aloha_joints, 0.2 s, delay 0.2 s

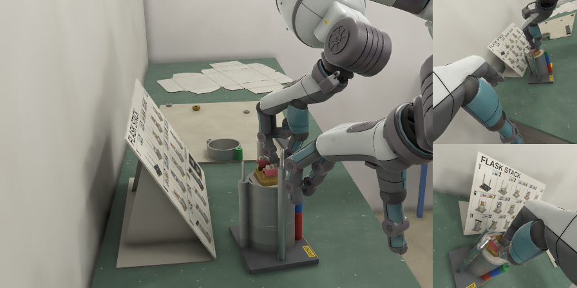R joints 136 2 -104 109 79 -104 140, 588 159 201, 6 -6 -100, 79 -60 8, 0, tips 22 46 153, 25 70 155, 9 56 81. L joints 82 99 -52 107 134 -60 -46, 551 502 261, 3 -23 -97, -66 73 -19, 119, tips 22 14 152, 30 -130 154, 6 -130 154. Torso joints 450. Base. Camera 735 1163 620, -3 -93 -36, -100 4 -4
[1.427, 1.724, -0.915, 1.863, 2.343, -1.055, -0.808, 1.00, 0.022, 0.014, 0.152, 0.030, -0.130, 0.154, 0.006, -0.130, 0.154, 2.376, 0.041, -1.823, 1.906, 1.381, -1.810, 2.445, 0.00, 0.022, 0.046, 0.153, 0.025, 0.070, 0.155, 0.009, 0.056, 0.081, 0.450, 0.000, 0.000, 0.000]

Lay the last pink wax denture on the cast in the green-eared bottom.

[1.427, 1.725, -0.916, 1.862, 2.344, -1.055, -0.810, 1.00, 0.022, 0.014, 0.152, 0.030, -0.130, 0.154, 0.006, -0.130, 0.154, 2.365, 0.037, -1.833, 1.905, 1.370, -1.808, 2.455, 0.00, 0.024, 0.052, 0.152, 0.026, 0.063, 0.153, 0.009, 0.056, 0.081, 0.450, 0.000, 0.000, 0.000]
